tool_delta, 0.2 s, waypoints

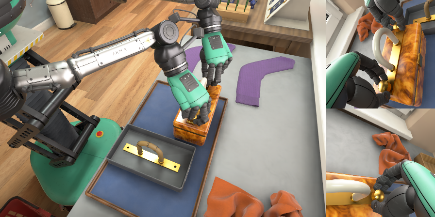R 70 421 320, 1 100 1, 64 0 -77, 19, tips 14 29 124, 24 62 125, 6 65 126, -10 42 56, -22 42 51. L 129 422 462, 0 100 0, -26 0 97, 19, tips 15 -30 124, 24 -64 126, 6 -63 125, -10 -43 56, -22 -42 51. Camera 1270, -2 78 63, 100 3 0

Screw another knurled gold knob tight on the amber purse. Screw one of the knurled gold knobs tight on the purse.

R499500501500500452503t501498500i500501500m500501500r500500500l500500501 L501500500500500468502t500501500i500499500m500499500r500500500l501501500
